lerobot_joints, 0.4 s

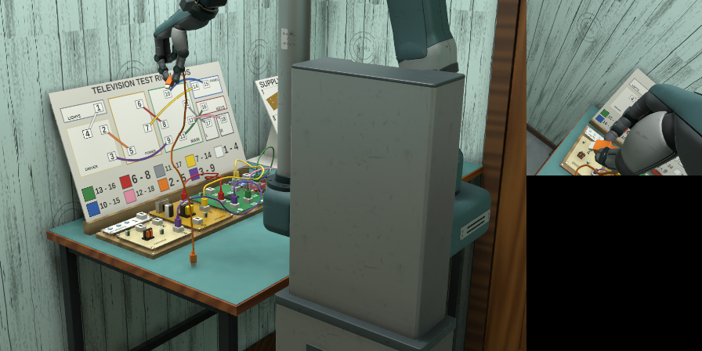R joints -96 3 109 31 7, -15 508 431, -8 0 -100, -1 100 0, 2, tips 16 35 124, 17 58 125, 7 45 63. Torso joints 695. Base. Camera -1020 -550 698, 73 60 -31, 63 -77 0
{"j1.pos": -96.2, "j2.pos": 2.7, "j3.pos": 109.2, "j4.pos": 30.7, "j5.pos": 7.1, "grip.pos": 2, "thumb_x.pos": 16.2, "thumb_y.pos": 34.7, "thumb_z.pos": 124.0, "index_x.pos": 16.8, "index_y.pos": 58.1, "index_z.pos": 124.6, "middle_x.pos": 6.7, "middle_y.pos": 45.5, "middle_z.pos": 62.9, "t1.pos": 694.5, "forward.pos": 0.0, "left.pos": 0.0, "turn_left.pos": 0.0}

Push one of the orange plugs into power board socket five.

{"j1.pos": -90.1, "j2.pos": 8.3, "j3.pos": 114.5, "j4.pos": 20.3, "j5.pos": -0.4, "grip.pos": 0, "thumb_x.pos": 19.2, "thumb_y.pos": 49.7, "thumb_z.pos": 118.0, "index_x.pos": 18.8, "index_y.pos": 43.7, "index_z.pos": 118.8, "middle_x.pos": 6.6, "middle_y.pos": 45.5, "middle_z.pos": 62.9, "t1.pos": 694.5, "forward.pos": 0.0, "left.pos": 0.0, "turn_left.pos": 0.0}
